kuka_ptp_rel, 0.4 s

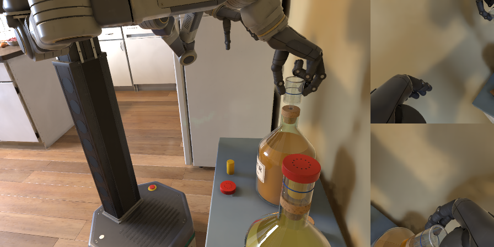R joints 15 102 -94 63 89 -57 24, 641 -2 1017, 0 1 -100, 88 47 0, 29, tips 14 24 124, 24 67 125, 5 69 125, -10 43 56, -22 42 51. L joints -88 -51 130 136 63 -89 14, 388 321 1040, 33 -2 -94, -94 3 -33, 96, tips 15 12 123, 21 -106 124, 4 -106 125, -13 -107 122, -28 -104 102. Torso joints 534. Base. Camera 744 -550 1233, -52 70 -48, 83 55 -9

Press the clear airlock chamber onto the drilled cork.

R: PTP_REL {A1 -0.01, A2 -0.94, A3 -0.42, A4 0.36, A5 -0.95, A6 0.78, A7 0.56}
R: GRIP(14.2)
